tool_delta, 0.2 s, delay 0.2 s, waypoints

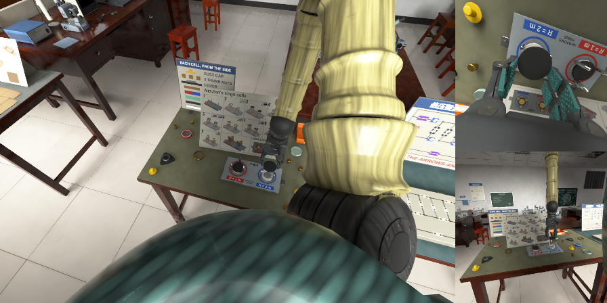R 189 739 491, 0 100 -1, -96 0 27, 54. Base. Head -38 54. Camera 833, 0 81 59, 100 0 0

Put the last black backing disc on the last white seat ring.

R501500506500500501492 B500500500
